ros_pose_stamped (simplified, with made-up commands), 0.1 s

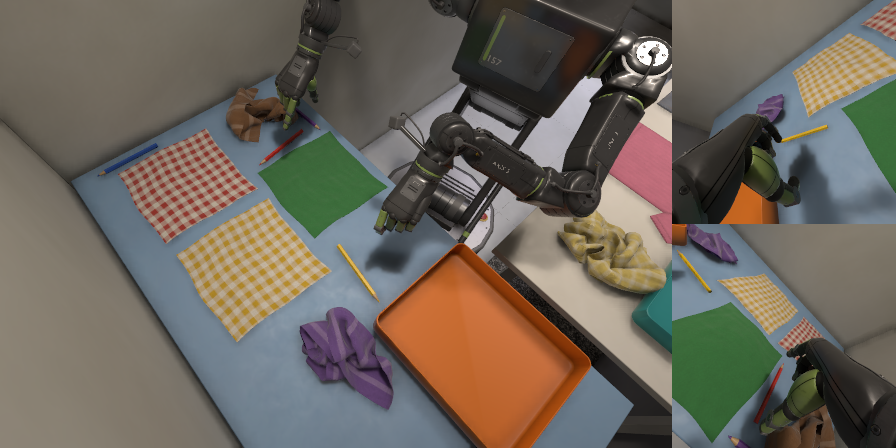R 447 -372 141, 0 0 -100, 100 0 0, 72, tips 15 -12 123, 15 106 124, 6 43 74, -10 40 66, -21 39 60. L 562 -28 135, 0 1 -100, -100 5 0, 37, tips 15 -10 117, 16 -80 113, 6 -43 74, -10 -40 66, -21 -39 60. Base. Camera 961 68 830, -40 -24 -88, -59 81 5
right_pose: {position: {x: 0.4469, y: -0.3725, z: 0.1414}, orientation: {x: -0.707, y: -0.707, z: 0.000, w: 0.001}}
right_gripper: {position: 0.0718}
right_thumb: {thumb_x: 0.0151, thumb_y: -0.0123, thumb_z: 0.1230}
right_index: {index_x: 0.0154, index_y: 0.1055, index_z: 0.1238}
right_middle: {middle_x: 0.0062, middle_y: 0.0434, middle_z: 0.0744}
right_ring: {ring_x: -0.0097, ring_y: 0.0399, ring_z: 0.0663}
right_little: {little_x: -0.0215, little_y: 0.0391, little_z: 0.0597}
left_pose: {position: {x: 0.5621, y: -0.0281, z: 0.1353}, orientation: {x: -0.688, y: 0.725, z: 0.003, w: 0.000}}
left_gripper: {position: 0.0369}
left_thumb: {thumb_x: 0.0154, thumb_y: -0.0097, thumb_z: 0.1173}
left_index: {index_x: 0.0155, index_y: -0.0799, index_z: 0.1126}
left_middle: {middle_x: 0.0060, middle_y: -0.0434, middle_z: 0.0740}
left_ring: {ring_x: -0.0098, ring_y: -0.0399, ring_z: 0.0662}
left_little: {little_x: -0.0215, little_y: -0.0391, little_z: 0.0597}
base: {forward: 0.0000, left: 0.0000, turn_left: 0.000}

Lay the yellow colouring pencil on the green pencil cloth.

right_pose: {position: {x: 0.4468, y: -0.3727, z: 0.1412}, orientation: {x: -0.707, y: -0.707, z: 0.000, w: 0.000}}
right_gripper: {position: 0.0717}
right_thumb: {thumb_x: 0.0149, thumb_y: -0.0120, thumb_z: 0.1231}
right_index: {index_x: 0.0156, index_y: 0.1056, index_z: 0.1242}
right_middle: {middle_x: 0.0062, middle_y: 0.0434, middle_z: 0.0743}
right_ring: {ring_x: -0.0098, ring_y: 0.0399, ring_z: 0.0661}
right_little: {little_x: -0.0213, little_y: 0.0391, little_z: 0.0597}
left_pose: {position: {x: 0.5722, y: -0.0287, z: 0.1251}, orientation: {x: -0.679, y: 0.734, z: 0.001, w: -0.003}}
left_gripper: {position: 0.0232}
left_thumb: {thumb_x: 0.0164, thumb_y: -0.0207, thumb_z: 0.1063}
left_index: {index_x: 0.0165, index_y: -0.0698, index_z: 0.1076}
left_middle: {middle_x: 0.0060, middle_y: -0.0433, middle_z: 0.0739}
left_ring: {ring_x: -0.0098, ring_y: -0.0400, ring_z: 0.0660}
left_little: {little_x: -0.0213, little_y: -0.0391, little_z: 0.0597}
